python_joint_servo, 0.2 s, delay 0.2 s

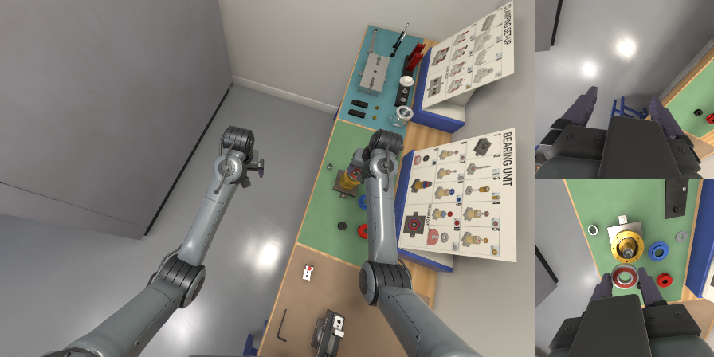R joints 19 4 4 80 13 -100 2, 536 -318 178, -1 1 -100, -34 -94 0, 49. L joints 19 -5 -21 86 8 -106 14, 513 83 217, 0 0 -100, 0 -100 0, 94. Torso joints 681. Base. Camera 216 1 928, 36 1 -93, 2 -100 0
right.servo_j([0.336, 0.064, 0.071, 1.403, 0.231, -1.753, 0.029])
right.gripper.move(0.049)
left.servo_j([0.339, -0.090, -0.365, 1.502, 0.140, -1.852, 0.239])
left.gripper.move(0.094)
torso.move(0.681)
base.move(0.000, 0.000, 0.000)

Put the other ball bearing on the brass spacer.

right.servo_j([0.416, 0.076, 0.113, 1.269, 0.210, -1.695, 0.002])
right.gripper.move(0.039)
left.servo_j([0.340, -0.091, -0.364, 1.501, 0.140, -1.852, 0.238])
